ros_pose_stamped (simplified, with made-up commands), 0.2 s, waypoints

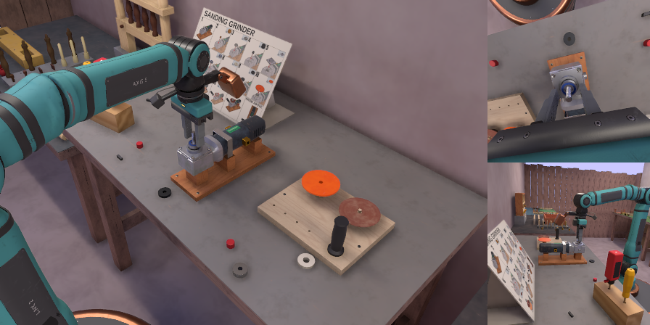R 399 381 156, 0 0 -100, -51 86 0, 40. Base. Camera 341 -538 810, 16 76 -63, 98 -20 0
pose: {position: {x: 0.3986, y: 0.3812, z: 0.1558}, orientation: {x: -0.267, y: 0.964, z: 0.000, w: 0.001}}
gripper: {position: 0.0400}
base: {forward: 0.0000, left: 0.0000, turn_left: 0.000}

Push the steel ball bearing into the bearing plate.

pose: {position: {x: 0.3986, y: 0.3812, z: 0.1557}, orientation: {x: -0.267, y: 0.964, z: 0.000, w: 0.002}}
gripper: {position: 0.0180}
base: {forward: -0.0005, left: 0.0002, turn_left: 0.000}
